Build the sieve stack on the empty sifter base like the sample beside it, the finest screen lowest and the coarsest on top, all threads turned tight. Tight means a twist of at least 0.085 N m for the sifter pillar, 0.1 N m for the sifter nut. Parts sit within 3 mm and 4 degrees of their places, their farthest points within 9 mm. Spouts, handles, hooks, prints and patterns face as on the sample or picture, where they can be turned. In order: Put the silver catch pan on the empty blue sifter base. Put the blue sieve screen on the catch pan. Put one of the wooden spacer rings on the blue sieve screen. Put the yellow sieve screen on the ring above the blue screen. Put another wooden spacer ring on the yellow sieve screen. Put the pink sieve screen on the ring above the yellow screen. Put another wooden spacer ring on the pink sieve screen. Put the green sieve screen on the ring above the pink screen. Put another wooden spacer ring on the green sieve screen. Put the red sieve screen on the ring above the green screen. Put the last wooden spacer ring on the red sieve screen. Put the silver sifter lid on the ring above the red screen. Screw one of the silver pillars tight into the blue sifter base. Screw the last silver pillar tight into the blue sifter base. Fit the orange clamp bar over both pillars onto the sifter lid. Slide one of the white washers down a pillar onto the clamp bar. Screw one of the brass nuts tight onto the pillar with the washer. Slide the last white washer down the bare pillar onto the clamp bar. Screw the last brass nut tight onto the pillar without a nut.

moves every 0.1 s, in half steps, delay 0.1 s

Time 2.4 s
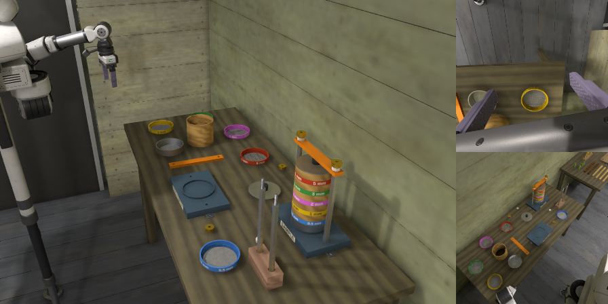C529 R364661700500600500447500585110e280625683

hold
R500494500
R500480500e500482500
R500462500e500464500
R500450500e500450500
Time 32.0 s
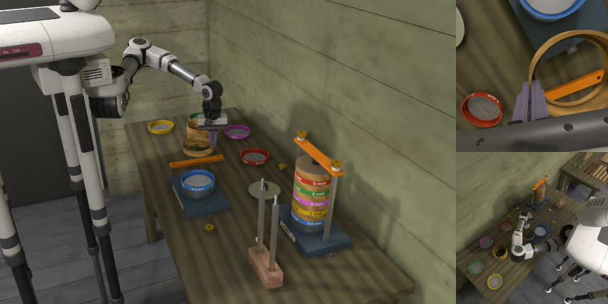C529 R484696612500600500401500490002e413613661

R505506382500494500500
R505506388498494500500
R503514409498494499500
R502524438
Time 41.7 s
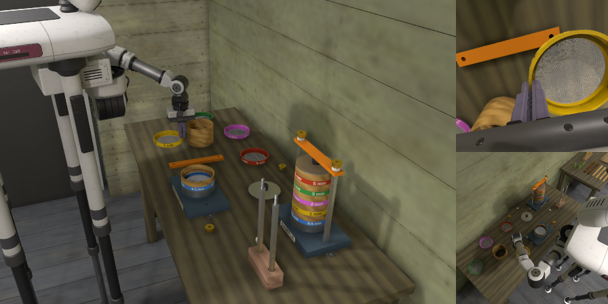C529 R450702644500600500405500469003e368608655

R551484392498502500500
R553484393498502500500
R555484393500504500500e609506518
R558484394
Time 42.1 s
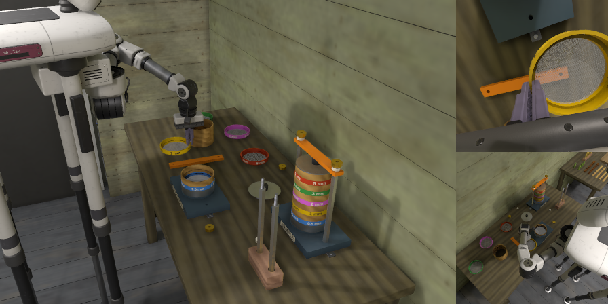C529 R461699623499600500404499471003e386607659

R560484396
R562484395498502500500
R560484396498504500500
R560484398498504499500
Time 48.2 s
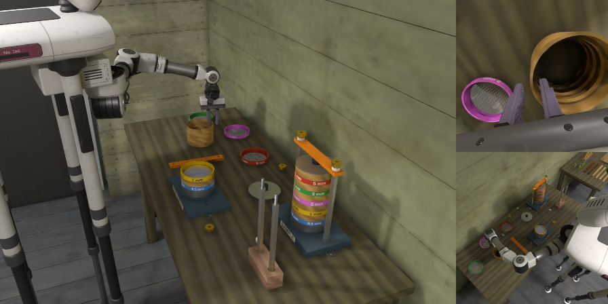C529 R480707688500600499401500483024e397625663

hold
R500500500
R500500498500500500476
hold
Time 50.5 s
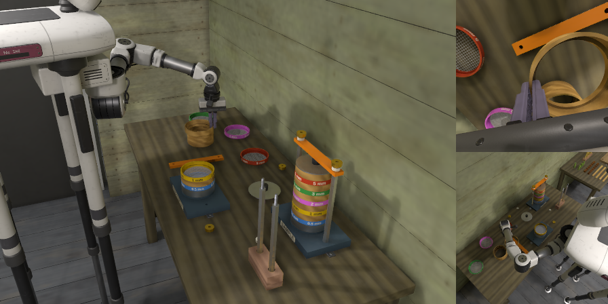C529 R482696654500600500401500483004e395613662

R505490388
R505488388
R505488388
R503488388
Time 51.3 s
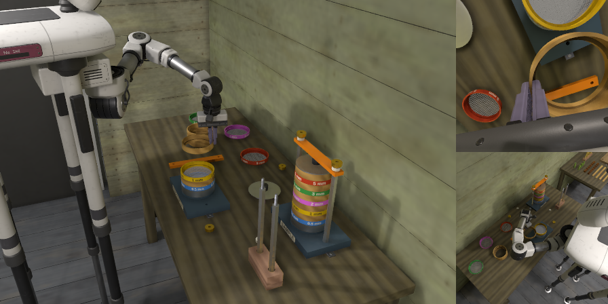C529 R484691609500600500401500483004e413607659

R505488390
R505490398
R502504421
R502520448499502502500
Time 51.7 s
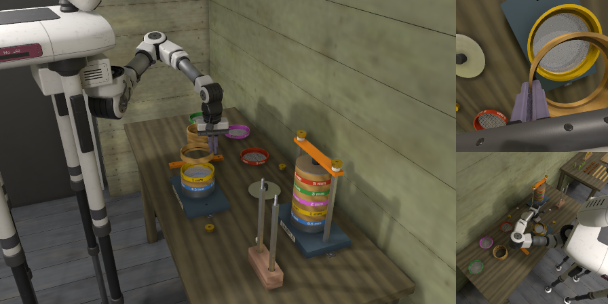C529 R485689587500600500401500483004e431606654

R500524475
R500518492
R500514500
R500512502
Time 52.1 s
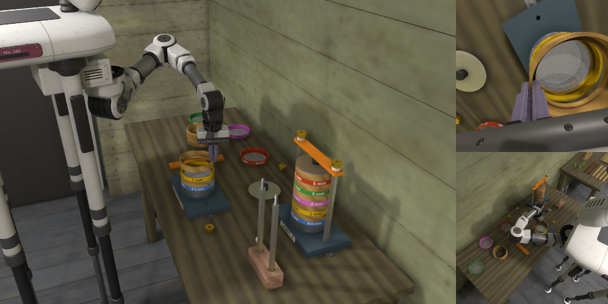C529 R485692580499600499401499484004e438608652

R500508500
hold
R500500500
hold
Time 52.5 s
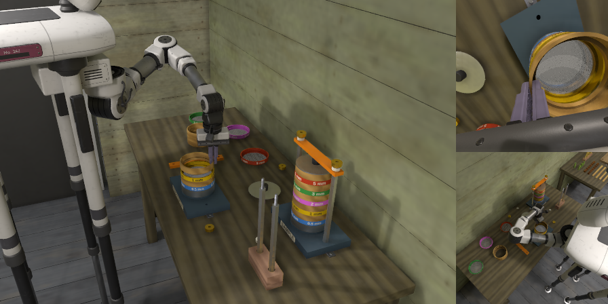C529 R485694580499600499401499484004e438609652

hold
R500506500
R502512500
R501514498
R500514500
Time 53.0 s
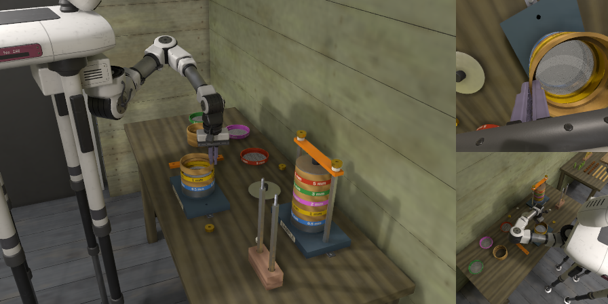C529 R486695580499600499401499484004e439609652

R500512500
R500512500500498500517
hold
hold
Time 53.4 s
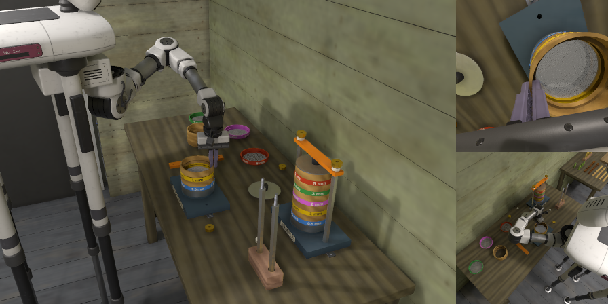C529 R486698580499600499401499484004e439611652

hold
hold
hold
R500498500
R500484500
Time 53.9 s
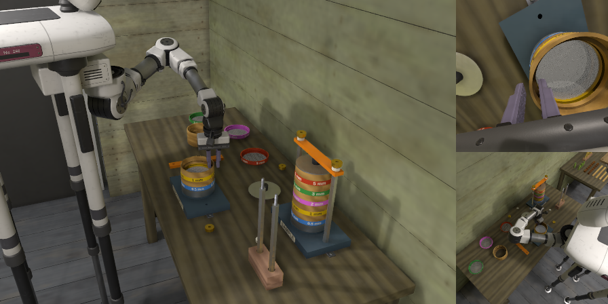C529 R486698580499600499401499483021e440611652

R501468504500502500500
R505454519502504500500
R511454540500508500503
R521478571500514500500
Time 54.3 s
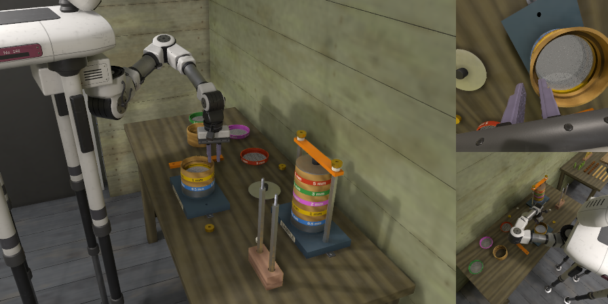C529 R486691582499600500401499485021e437608652

R529506598500520500500
R534524611500522500500
R535526613500522500500
R535526613500522500500
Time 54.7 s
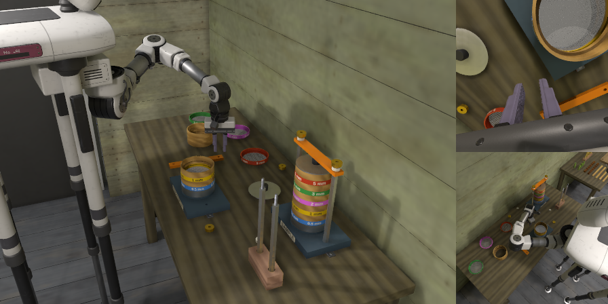C529 R492693601499600499400499499024e427609657

R535524613501524498500
R535526613501524498500
R535526613500524498500
R535526613500522500500
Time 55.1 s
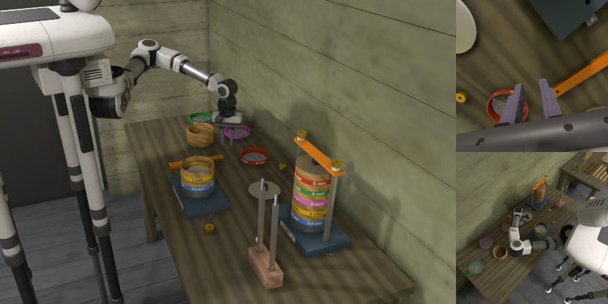C529 R498698624500600499401500515024e420614660

R534524611502522500500
R534524611502524500500
R534526611502524500500
R534526611502524500500
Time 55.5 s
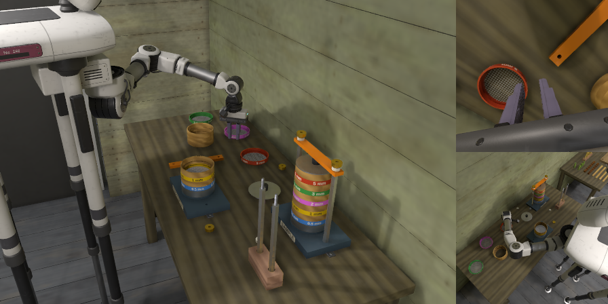C529 R505703647500600499405500530024e419620661

R536524611501524498500
R536524613500522498500
R536524613500522500500
R536526611502522500500
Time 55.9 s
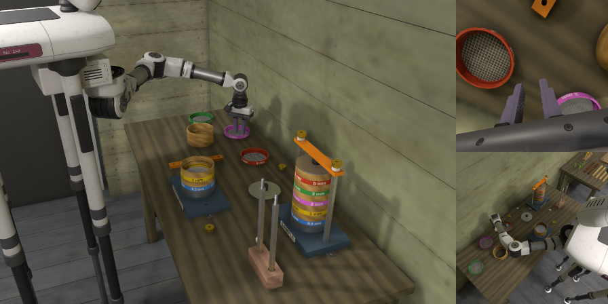C529 R511708669500600499411500545024e423627660

R536526611501524498500
R535526607501522498500
R533526597502520500500
R523530564502514500500
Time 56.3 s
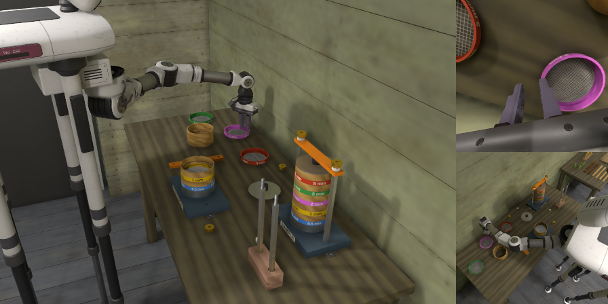C529 R517714692500600499419501558024e435635656

R514532534502508500500
R505522513
hold
hold
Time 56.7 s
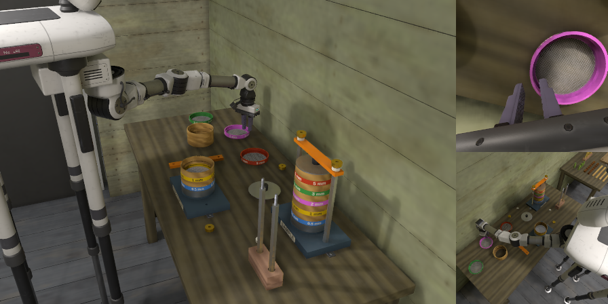C529 R519719698500600499422500562024e446641650

hold
hold
R502508500
R502518500
R501528498
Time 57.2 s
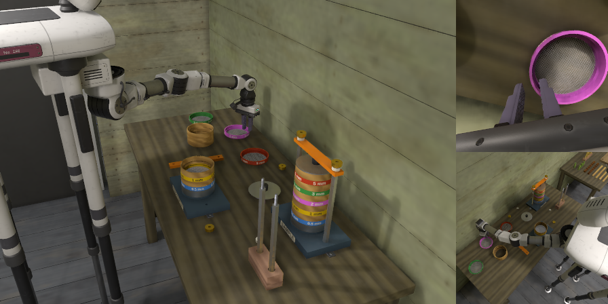C529 R520720699500600500422500562024e446641650

R500530498
R500528498
R502522500
R502514500
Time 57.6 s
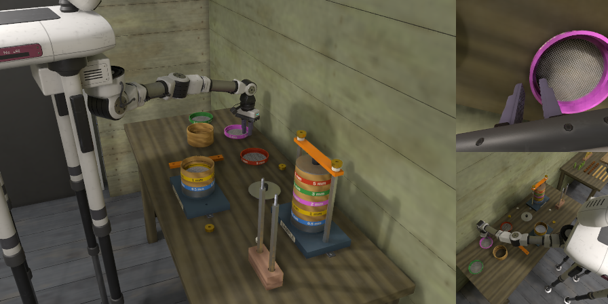C529 R520725698500600500422500562024e448645649

hold
hold
R498500500500500500476
R500500500
hold
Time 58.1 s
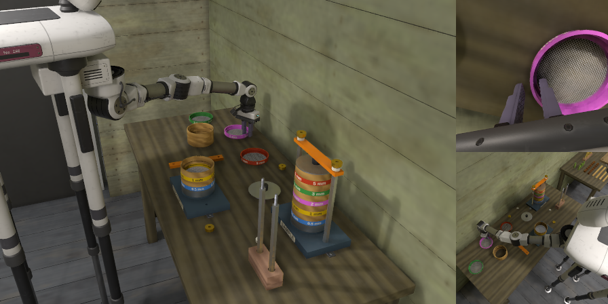C529 R520726698500600500422500562024e448646648

hold
hold
hold
R500496500
R500482500
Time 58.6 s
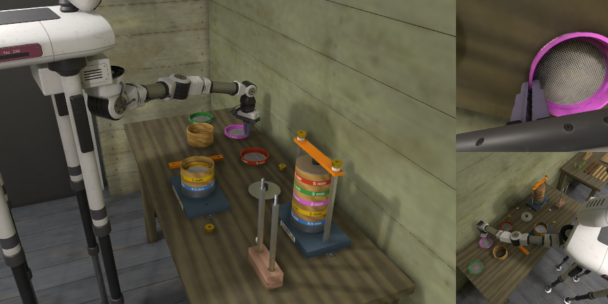C529 R520726698500600500422500562004e448646648

R500464498
R496438484500494500500
R493422463500484500500
R487428435500474500500
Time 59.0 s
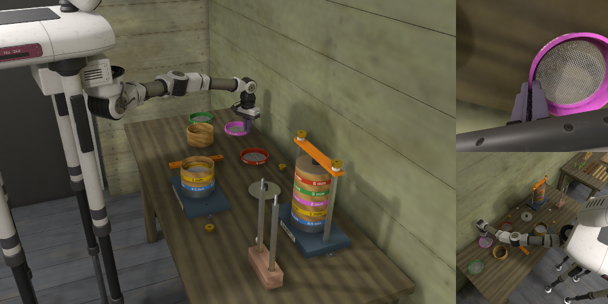C529 R520720697500600500421500561004e445642651

R484446413500466500500
R481460402498462500500
R481466400499460502500
R479470400499458502500
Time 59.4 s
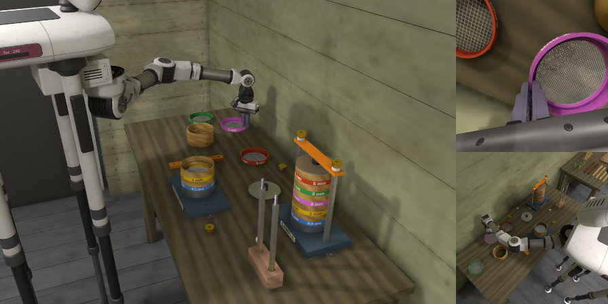C529 R517708682501600500410500543004e432631658

R477470401498458500500
R473470404498460500500
R473470404498460500500
R471470404499458502500
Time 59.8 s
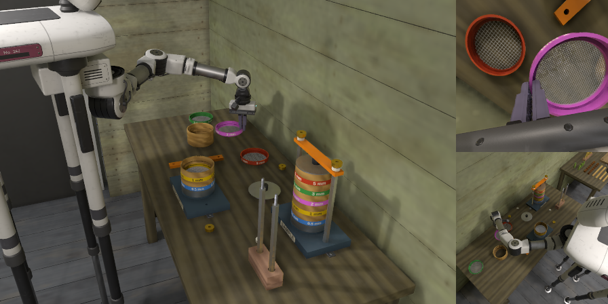C529 R513702662500600500401500516004e425623660

R469472402499458502500
R466470405500460502500
R464470406500460500500
R462470408498460500500
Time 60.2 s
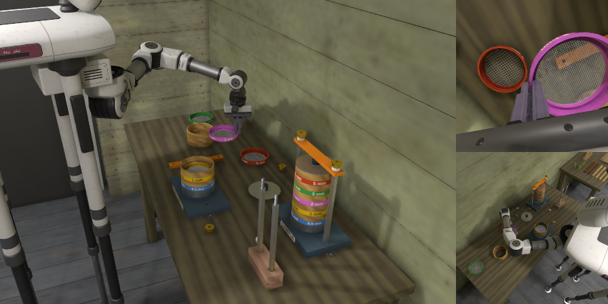C529 R507696643500600500401500487004e421616660

R460470409498460500500
R457470411499460502500
R456470410500458502500
R453472412500458500500
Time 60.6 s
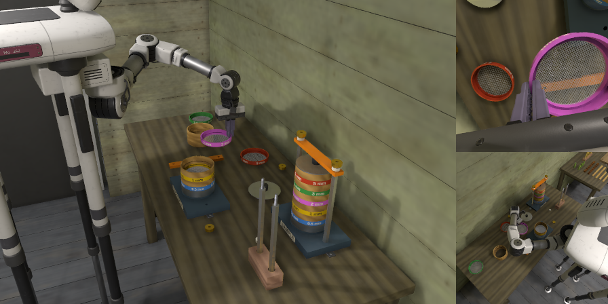C529 R499690625500600500408500460004e419608658

R452470410500460500500e498492499
R449470413498460500500e498500500
R448472416498460500500e501494498
R446478416499460502500e510506500
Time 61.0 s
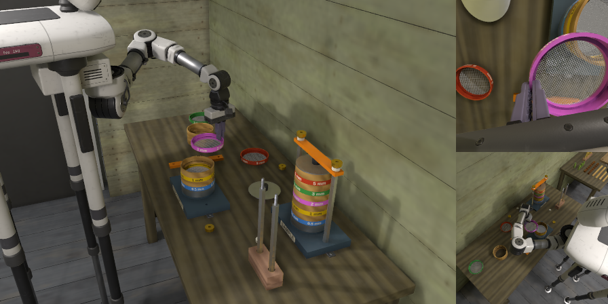C529 R490684607500600500423500436004e418605657

R448488420499462502500e518510498
R462514441498470500500e522514497
R478538466500482500500
R491538486
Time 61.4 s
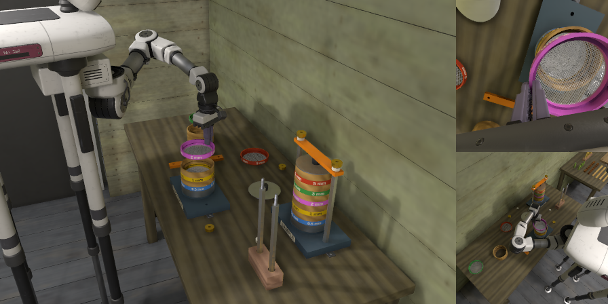C529 R480682592500600500441500419004e421605657

R497526497
R500516500
R502514500
hold
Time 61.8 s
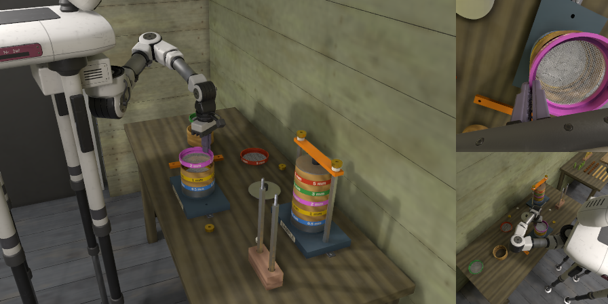C529 R479688590500600500444500417004e423607657

hold
hold
R498504500500494500500
R498510500500492500500
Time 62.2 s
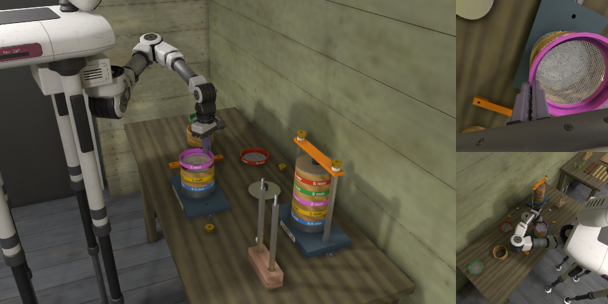C529 R479689590500600500444500417004e424608657

R500514500500494500500
R500512500
R500512500
R500510500500498500516
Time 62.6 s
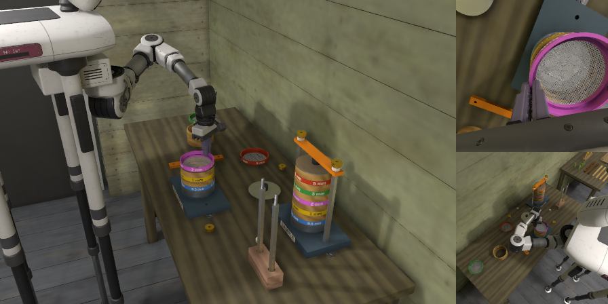C529 R479692590500600500447500415004e424609657

R500506500
R500502500
hold
R500498500
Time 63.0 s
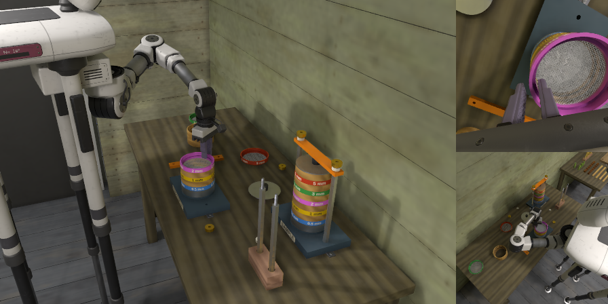C529 R479693590500600500448500415020e425609657

R500486500
R499470504
R500458525
R497460550500502500504
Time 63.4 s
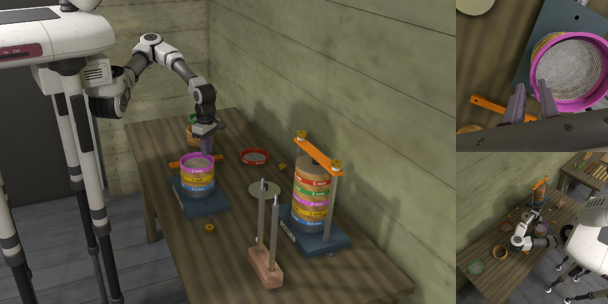C529 R479689590500600500448500415020e424608657

R496480581
R495504602
R495518612
R496520614
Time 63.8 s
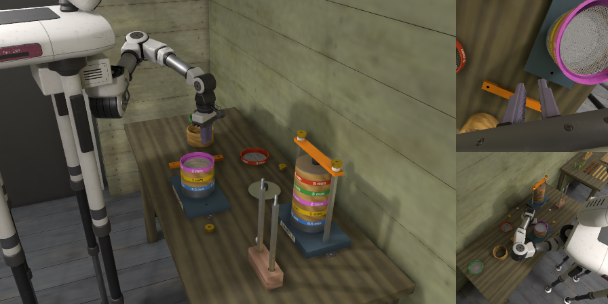C529 R478686607500600500447500415023e410607660

R496520614
R496520614
R496518614
R496518614
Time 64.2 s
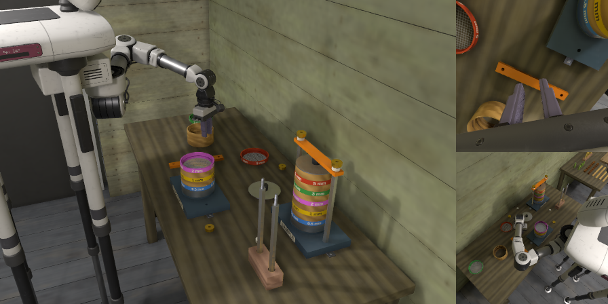C529 R477690630500600500447499415024e396611661

R496518614
R496520614
R496520614500502500500
R495518612
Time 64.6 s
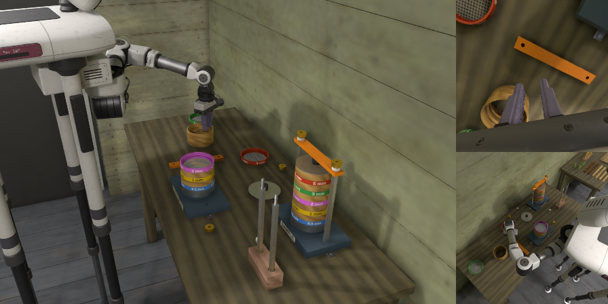C529 R476694653500600500447499415024e389614661

R495518612
R495518612
R496518614
R495518612501500498500
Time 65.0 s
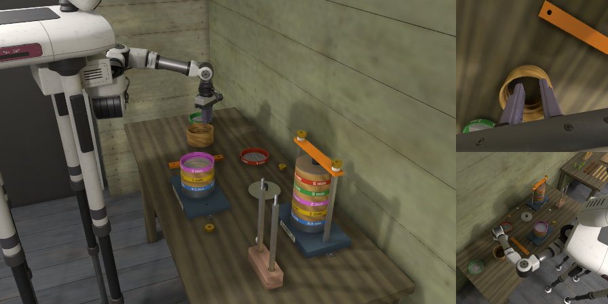C529 R474698676500600499446499416024e388619662

R496520608
R497522595
R499526566
R500528535
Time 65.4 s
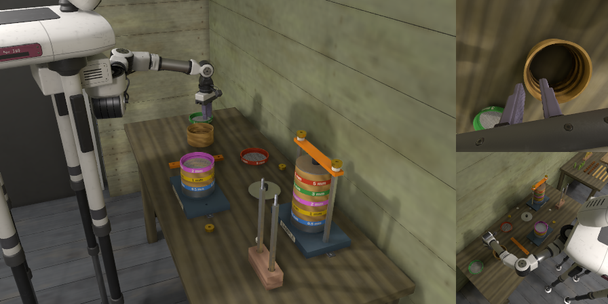C529 R473702696500600499446499416024e391624663

R502520510
R500510502
hold
hold
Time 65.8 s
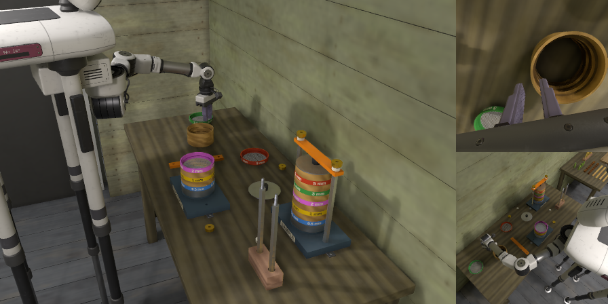C529 R473706699500600500446500416024e393627663

hold
R500510500
R500522500
R500532498
R500534498
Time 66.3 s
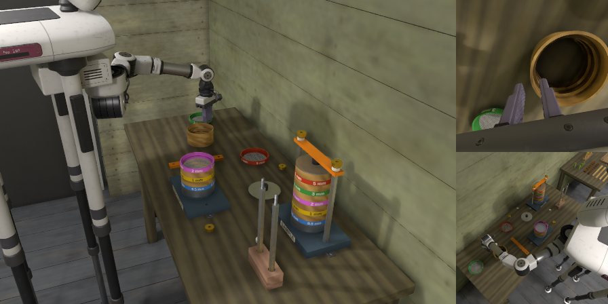C529 R473709699500600500446500416024e393628663

R500534500
R500528500
R500516500
hold
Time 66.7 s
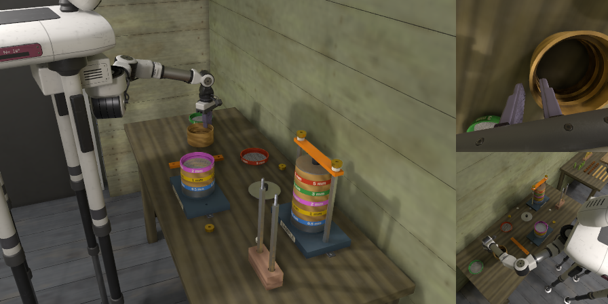C529 R473715698500600500446500416024e393631663

hold
R500500500500500500476
hold
hold
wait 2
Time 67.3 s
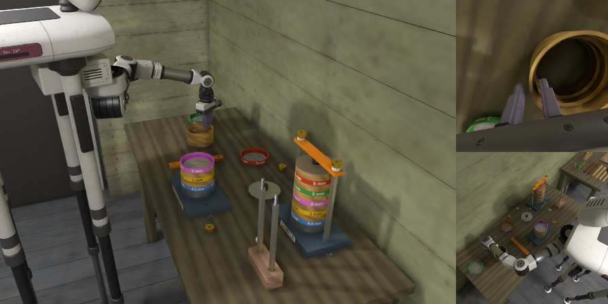C529 R473715698500600500446500416017e393631663

hold
R500498500
R500484500
R500468498
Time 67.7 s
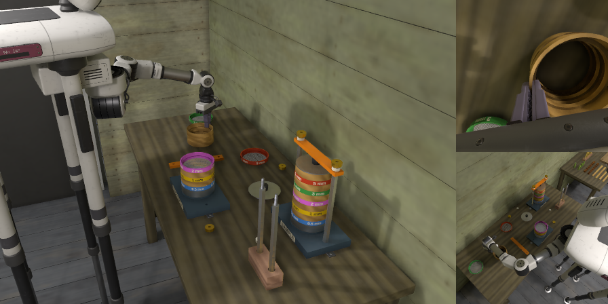C529 R473715698500600500446500416003e393631663

R500448484
R502436463
R503442432
R504456405
